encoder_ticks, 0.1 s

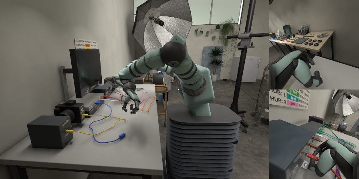R joints 120 40 -115 75 -135 100 -46, 694 -208 46, 49 -3 -87, -6 -100 0, 0, tips 14 29 90, 16 46 92, 6 37 53. L joints 151 80 -138 118 -133 137 -29, 440 409 142, 28 41 -87, 82 -57 0, 13, tips 14 -22 90, 14 -57 92, 5 -37 62. Torso joints 133. Base. Camera 346 1001 423, 10 -96 -27, -99 -10 -2
3414,2507,743,2905,516,3189,1519,0,14,29,90,16,46,92,6,37,53,3761,2962,481,3387,538,3603,1715,13,14,-22,90,14,-57,92,5,-37,62,133,0,0,2048

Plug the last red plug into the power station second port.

3409,2491,742,2875,520,3192,1514,0,19,52,75,21,25,75,6,37,53,3760,2961,481,3386,539,3602,1715,13,14,-22,90,14,-57,92,5,-37,62,133,0,0,2048
